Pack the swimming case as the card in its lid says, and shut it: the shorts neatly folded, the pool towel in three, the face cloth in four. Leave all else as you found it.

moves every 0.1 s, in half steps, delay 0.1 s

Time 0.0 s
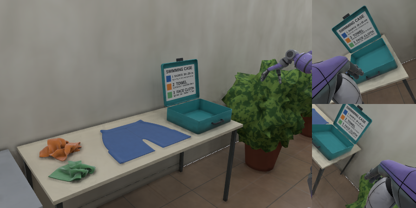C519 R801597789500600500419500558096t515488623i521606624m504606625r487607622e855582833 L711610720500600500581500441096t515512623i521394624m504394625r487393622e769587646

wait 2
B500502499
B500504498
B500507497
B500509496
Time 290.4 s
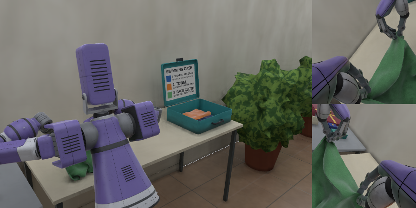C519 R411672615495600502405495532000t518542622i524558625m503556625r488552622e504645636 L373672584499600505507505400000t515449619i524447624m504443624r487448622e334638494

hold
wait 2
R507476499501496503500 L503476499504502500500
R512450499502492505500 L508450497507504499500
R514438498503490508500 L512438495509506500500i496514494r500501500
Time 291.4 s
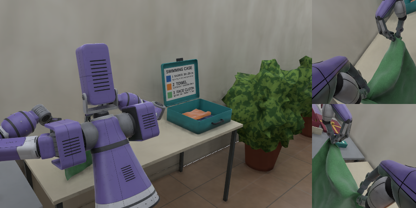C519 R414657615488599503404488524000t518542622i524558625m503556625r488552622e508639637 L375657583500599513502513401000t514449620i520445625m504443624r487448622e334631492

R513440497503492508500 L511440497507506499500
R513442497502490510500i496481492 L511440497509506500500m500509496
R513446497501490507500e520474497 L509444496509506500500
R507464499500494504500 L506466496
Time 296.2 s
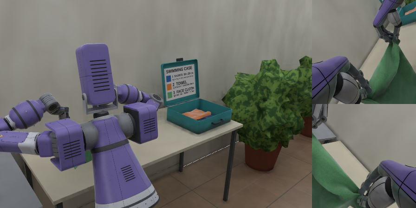C519 R425648625504599513425494565000t516542623i521559625m503556625r488552622e503628639 L385646592501599516496516401000t515448620i524449624m504444625r487449622e333628510

R511516522504532488500e480474503 L512512520
R511514519503528490500e481478502 L512510520498500499500
R506508510501518494500r500499500e486488502
R503502504502506496500e493494501 L503502504
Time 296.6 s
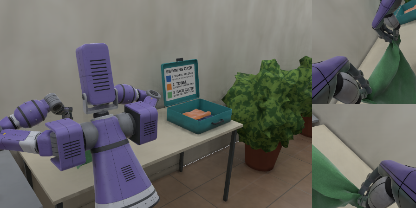C519 R428651629514598513441498581000t516542623i521558625m503556625r488552622e499622640 L388648597501599514496514401000t515448620i524449624m504444625r487449622e334628516

hold
Lt504482490
hold
hold
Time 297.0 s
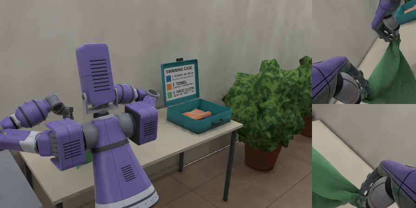C519 R429651630516598513443498582001t516542623i521558625m503556625r488551622e498621640 L389649597501599514495514401000t515448620i524449624m504444625r487449622e334629517

hold
hold
hold
hold
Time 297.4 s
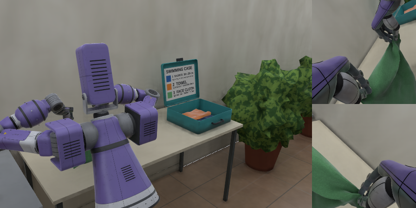C519 R429651630516598513443498582001t516542623i521558625m503556625r488551622e498621640 L389649597501599514495514401000t515448620i524449624m504444625r487449622e334629517

hold
hold
hold
hold
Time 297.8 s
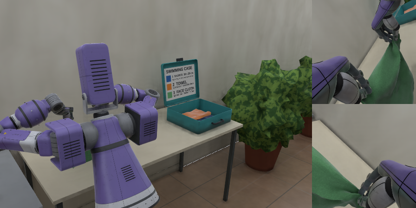C519 R429651630516598513443498582001t516542623i521558625m503556625r488551622e498621640 L389649597501599514495514401000t515448620i524449624m504444625r487449622e334629517

hold
hold
hold
hold
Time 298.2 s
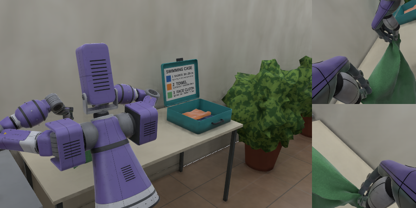C519 R429651630516598513443498582001t516542623i521558625m503556625r488551622e498621640 L389649597501599514495514401000t515448620i524449624m504444625r487449622e334629517

hold
hold
hold
hold
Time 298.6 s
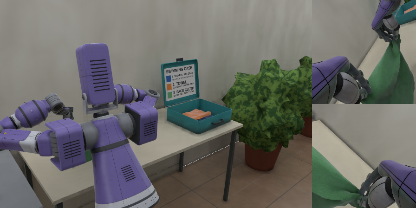C519 R429651630516598513443498582001t516542623i521558625m503556625r488551622e498621640 L389649597501599514495514401000t515448620i524449624m504444625r487449622e334629517

hold
hold
hold
hold
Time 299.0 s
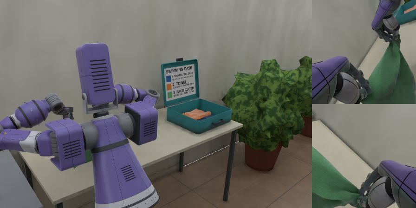C519 R429651630516598513443498582001t516542623i521558625m503556625r488551622e498621640 L389649597501599514495514401000t515448620i524449624m504444625r487449622e334629517

R492520494497496501500e500502500 L492508494497500501500
R482540486495492502500e502500501 L486514488496500500500
R480546483495488502500e502506501 L480518485496500500500
R480542483496488503500 L480516485496500500500
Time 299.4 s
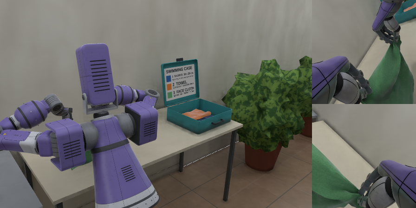C519 R427655628516598512441500581001t516542623i521558625m503556625r488551622e498621640 L387650596501599513495513401000t515448620i524449624m504444625r487449622e334629515

R475534483495488504500 L477514484496500500500
R472524481495488504500 L473514482
R472516481495486502500 L470512480497500501500
R471514483495486502500 L470510480
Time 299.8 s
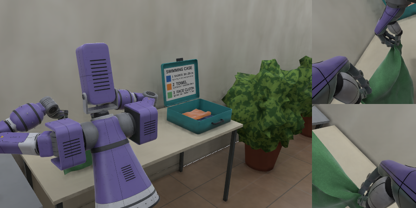C519 R421663624512599510434500575000t516542623i521558625m503556625r488551622e496625640 L382653592501599510495510401000t515448620i524449624m504444625r487449622e333631508

R469514482496486503500 L471510483
R470516480495486504500 L471512483498500499500
R472516481495486504500 L469512482497500501500
R471514483496486503500 L469512482497500501500
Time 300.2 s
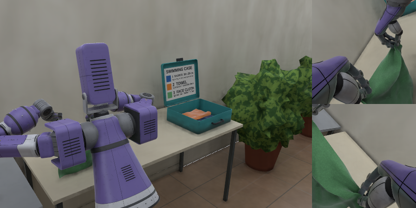C519 R415666620510599508426502567000t516542623i521558625m503556625r488551622e492627641 L376656588501600509495509400000t515448620i524449624m504444625r487449622e333631500

R471514483495486502500 L469510482
R472514484495488502500 L471510483498500499500
R483508489 L483506489
R494504495499496502500
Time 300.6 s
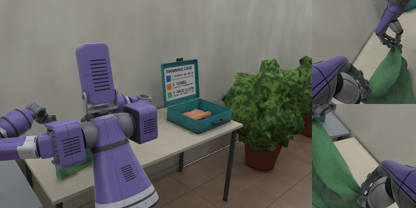C519 R409669616508600506420503560000t516542623i521558625m503556625r488551622e488630641 L369658584501600507495507400000t515448620i524449624m504444625r487449622e334632492

R500500500
hold
hold
hold
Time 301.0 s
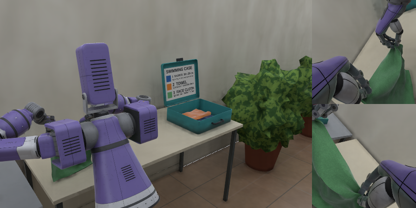C519 R408669616507600505419503558000t516542623i521558625m503556625r488551622e487630641 L368659584501600507495507400000t515448620i524449624m504444625r487449622e334632491

hold
hold
hold
hold
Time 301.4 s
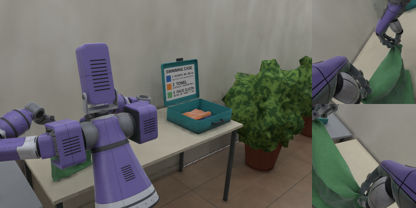C519 R408669616507600505419502558000t516542623i521558625m503556625r488551622e487630641 L368659584501600507495507400000t515448620i524449624m504444625r487449622e334632491

hold
R485510526496494503500e513502500 L483528525499498502500
R470522550494488508500e530510499 L466554548497496501500e498518530
R465530563493484510500 L461564559498496499500
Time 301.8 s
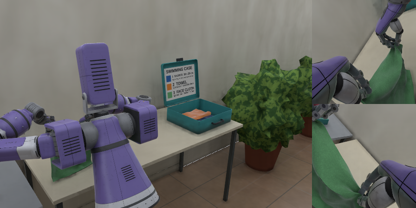C519 R406670617506600505418502557000t516542623i521558625m503556625r488551622e488630641 L367660585500600507496507400000t514448620i524449624m504444625r487449622e334633493

R465530559494484508500 L463558555500496500500
R466534552495486506500 L464560549
R466540550498488504500 L463556546499498502500
R466544545499490502500 L464552544
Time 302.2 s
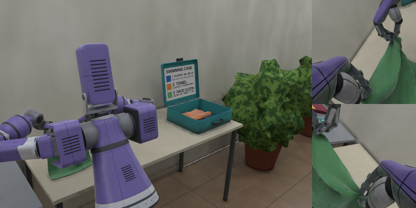C519 R399677630501600500412501547000t517542623i521558625m503556625r488551622e492635640 L359674597501600505498505400000t514448620i524449624m504444625r487449622e334638500

R465546543500492500500 L466550543
R466546541502492501500 L465550543
R465546543502492501500 L466550541
R466546543501492503500e472512497 L466548541
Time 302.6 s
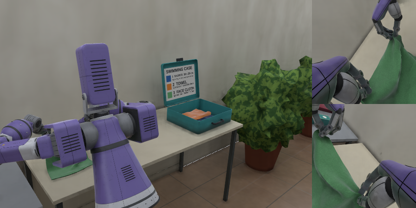C519 R391686639501600500409501541000t517542623i521558625m503556625r488551622e488639640 L351685607500600505499505400000t514448620i524449624m504444625r487449622e335644507

R466544543 L466548541
R467542542500498500500 L467546542
R467544539500498500500 L467546542
R466540541502496501500 L466544541
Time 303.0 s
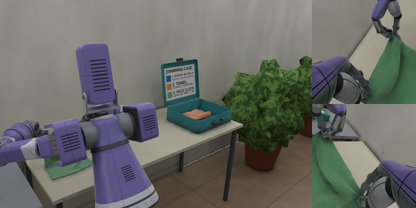C519 R384696648501600500407501537000t517542623i521558625m503556625r488551622e481642639 L344695616500600505499505400000t514448620i524449624m504444625r487449622e337648515

R468536540 L467540539
R470532536 L470532536e512506538
R472526533 L474526534
R475522532 L475520532
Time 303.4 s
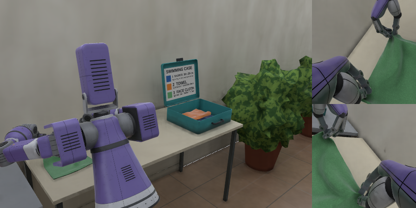C519 R377704657501600500407501536000t517542623i521558625m503556625r488551622e473646637 L337704624500600505499505400000t514448620i524449624m504444625r487449622e340651524

R476520530 L476520530
R476518530 L476520530
R476518528 L476518528
R486512518 L485510517
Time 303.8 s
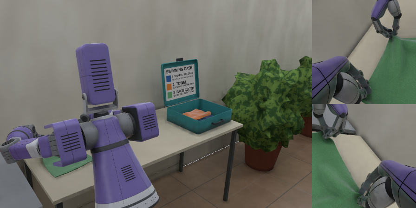C519 R372708663500600500407500536000t517542623i521558625m503556625r488551622e465648635 L332708631500600505499505400000t514448620i524449624m504444625r487449622e344652532

L495504504
hold
hold
hold
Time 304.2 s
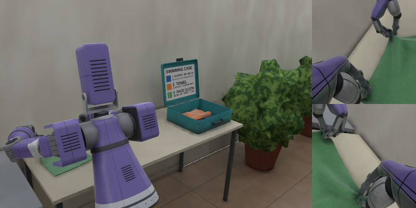C519 R370710666500600500407500536000t517542623i521558625m503556625r488551622e462649633 L330710633500600505499505400000t514448620i524449624m504444625r487449622e345653535

R500510500 L497508501
R500520500501500503500 L496518503
R499526502 L496522503
R499526502501500503500 L496522503
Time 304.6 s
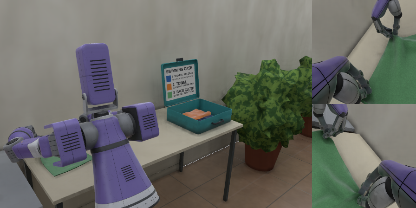C519 R370712665500600500407499536000t517542623i521558625m503556625r488551622e462650633 L330712633500600505499505400000t514448620i524449624m504444625r487449622e346654536

R498526499501500503500 L497520501
R500524500501500503500 L496520500
R499514502501500503500 L497512501t503490495i496509496m501506498r500498500
L500506500t501504501i497501499m501502499r500495500
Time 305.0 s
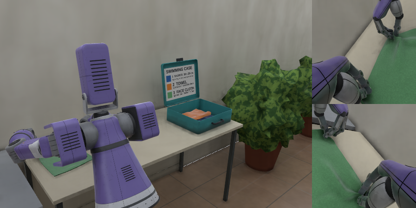C519 R370717666498600501407497536000t517542623i521558625m503556625r488551622e461653632 L329716633500600505499505400000t514448620i524449624m504444625r487449622e348656537

Lt501514505i498495501m500499501r500493500
Lt501516505i500496501
Lt501517505i499497500
Lt500512502i499497500m500498500r500497500
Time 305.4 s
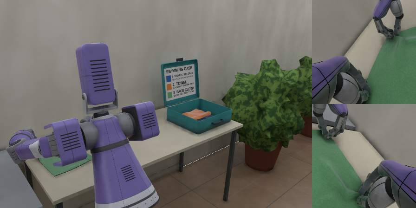C519 R369718666497600501407497536000t517542623i521558625m503556625r488551622e461653631 L329717633500600505499505400000t515458623i522444625m504443626r487443622e348656538

Lt500505500i499497500m500497500r500497500
Lt500501499
Lt500499500
Lt500501500i500497500m500498500r500497500
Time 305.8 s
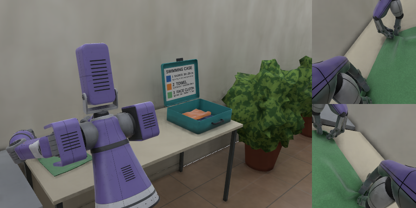C519 R369718666497600501407497536000t517542623i521558625m503556625r488551622e461653631 L329717633500600505499505400012t515467624i521441625m504440626r487440622e348656538

Lt500502500i500497500m500497500r500497500
Li500497500
hold
Lt500502500i500498500m500498500r500498500
Lt500503500i500497500m500497500r500497500
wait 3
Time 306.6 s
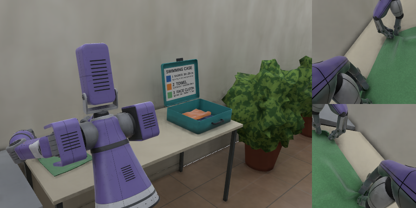C519 R369718666497600501407497536000t517542623i521558625m503556625r488551622e461653631 L329717633500600505499505400022t515472624i521435625m504434626r487434622e348656538

hold
R500502500 L496502500
L491506500
L487506500
L482502500
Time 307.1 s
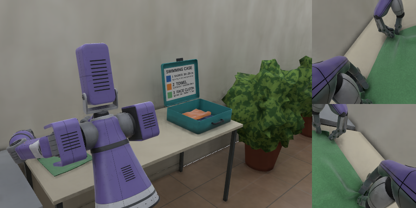C519 R369718666497600501407497536000t517542623i521558625m503556625r488551622e461654631 L327718633500600505499505400023t515472624i521435625m504434626r487434622e348656538

R500502500 L478498500
L478498500
L479500501
Rt502526487 L478502500
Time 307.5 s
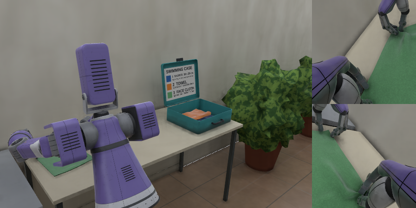C519 R369718666497600501407497536000t517542623i521558625m503556625r488551622e461654631 L323718633500600505499505400023t515472624i521435625m504434626r487434622e349656540

R499502502t501519491i499485494m501494497r500502500 L478500500
R496502503t499504498i499494498m501500499r500506500 L479498501t500501500i500498500m500499500r500498500
R495502502t498493501i500501500m501504500r500508500 L488490501
R495500502t498492502r500507500 L497480501500500500500t500502500i500498500m500498500r500498500
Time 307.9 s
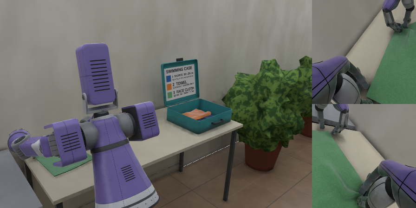C519 R369719666497600501407497536002t517541623i521558625m504557625r488555622e460654631 L319717633500600505499505400024t515472624i521434625m504434626r487433622e351654544

R495500502t498488502i500506500m500507501r500508500 L500476500t500502500i500498500m500498500
R495500502i500504500m500504500r500504500 L503476499t500503500m500498500r500498500
R495500502t499488500i500506500m500506500r500506500 L503476499i500498500m500498500r500498500
R495502502t499492500i500502500m500502500r500502500 L503476499t500502500i500498500m500498500r500498500
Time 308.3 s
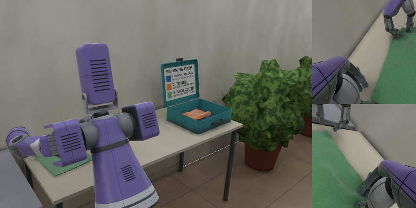C519 R368718667497600501407497536018t515530624i521563625m504563625r488563622e459654630 L319712633500600505499505400028t515475624i521431625m504432626r487431622e349653542

R495502502t500489499i500506500m500506500r500506500 L504478497500494500500t500503500i500497500m500497500r500497500
R495502502t500493500i500503500m500503500r500503500 L508480497498488499500r500498500e482486477
R495500502t501490500i500507500m500507500r500507500 L511480497498484499500t500504500i500497500m500497500r500497500
R496498503 L511480497498484499500t500502500
